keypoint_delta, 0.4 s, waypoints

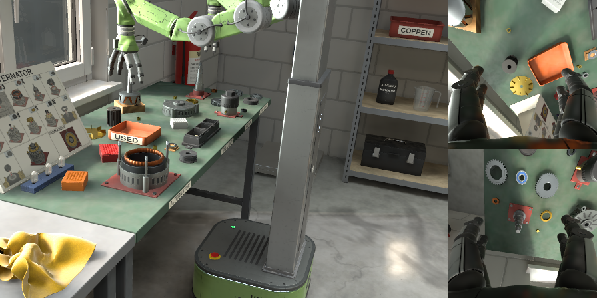R -26 371 2278, 0 100 0, -9 0 -100, 126, tips 18 -74 147, 18 74 147, -18 74 147, -18 -74 147. L -325 416 1760, 0 100 0, 67 0 -74, 126, tips 18 74 146, 18 -74 147, -18 -74 146, -18 74 147. Base. Camera 614, 3 36 93, 100 -8 0

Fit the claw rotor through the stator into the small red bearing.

R500500499500499500499499500 L500500499500500500500500500t500500500i500500500m500500500r500500500 B556406502
